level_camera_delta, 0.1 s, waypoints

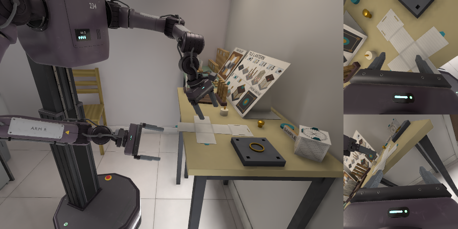R -35 408 558, 97 21 8, -8 64 -77, 104. L 166 317 679, 47 88 -5, -69 33 -64, 85. Base. Camera 1299, 2 45 89, 100 -3 0

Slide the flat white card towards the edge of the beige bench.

R527522558455495488500 L493510518520547528500 B500500500
